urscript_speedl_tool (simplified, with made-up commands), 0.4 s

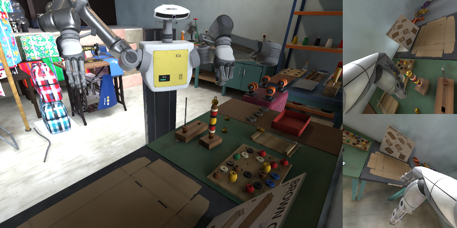R -338 226 742, 0 100 0, 34 0 -94, 104, tips 9 -10 133, 25 112 135, 7 113 135, -11 113 131. L 195 245 773, 0 100 -1, -7 1 100, 12, tips 17 -32 122, 18 -72 123, 7 -47 75, -11 -44 67. Base. Camera 1305, 1 44 90, 100 -1 0

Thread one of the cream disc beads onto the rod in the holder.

right: speedl(in_tool([-0.001, 0.001, 0.001, 0.00, 0.00, 0.00]), a=5)
right: rq_move(0)
right: set_thumb([0.000, 0.000, 0.000])
right: set_index([0.000, 0.000, 0.000])
right: set_middle([0.000, 0.000, 0.000])
right: set_ring([0.000, 0.000, 0.000])
left: speedl(in_tool([0.190, 0.039, 0.075, 0.00, 0.00, -0.40]), a=5)
left: rq_move(255)
left: set_thumb([0.000, 0.000, 0.000])
left: set_index([0.000, 0.000, 0.000])
left: set_middle([0.000, 0.000, 0.000])
left: set_ring([0.000, 0.000, 0.000])
set_base([0.000, 0.000, 0.000])
